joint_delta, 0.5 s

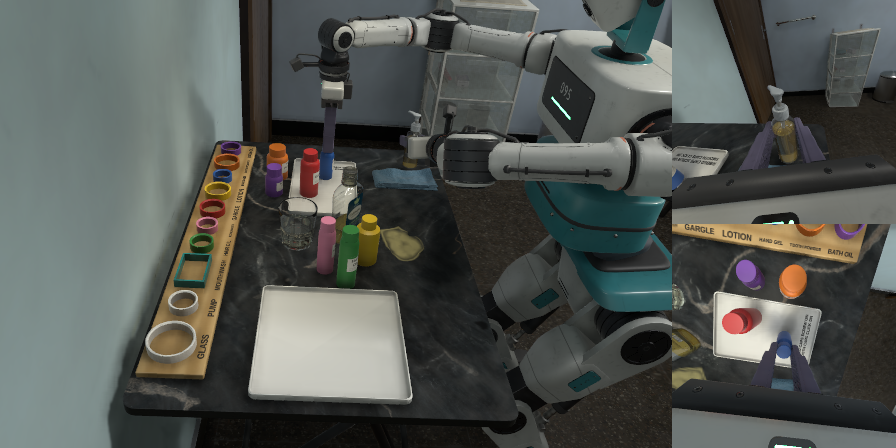R joints 88 37 -84 73 87 -94 -144, 565 -253 97, 1 0 -100, -1 -100 0, 25. L joints 83 -9 -115 93 -11 -25 -77, 348 -331 81, 19 -92 -35, -98 -21 0, 38. Torso joints 265. Base. Camera 610 980 710, -5 -82 -56, -100 2 7

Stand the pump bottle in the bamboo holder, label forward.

R500499500499500500500512 L624543519609616402512492 B500500500
